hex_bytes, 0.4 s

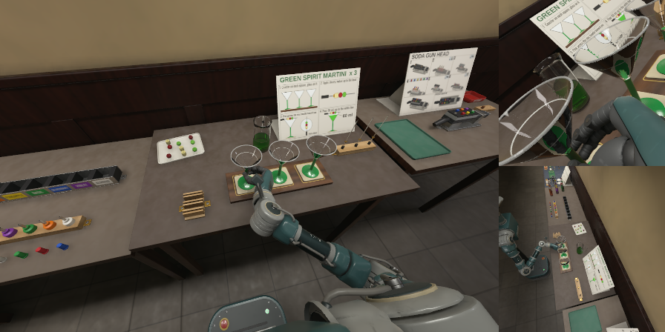R -4 502 400, -63 39 67, 74 5 67, 5, tips 14 32 124, 24 53 125, 6 52 124, -10 42 56, -22 42 50. Base. Head -13 49. Camera 1414, 0 76 65, 100 0 0

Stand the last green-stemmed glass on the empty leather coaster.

78B80182E800800800FFF800800800800800800800800800800800800800800800800800800800800
